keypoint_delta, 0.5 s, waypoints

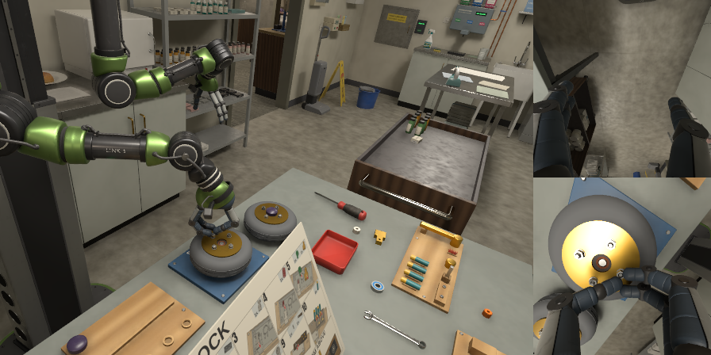R -67 569 671, 0 100 -1, -100 0 0, 0, tips 0 -8 130, 12 9 131, -12 4 129. L -161 455 1223, 9 99 10, -79 1 61, 126, tips 0 75 145, 12 -74 147, -12 -74 147. Base. Camera 648, 6 50 86, 99 -12 0

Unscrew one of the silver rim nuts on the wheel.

R503498497511500481487500526t500490500i500508500m500513502 L500500500 B500500500
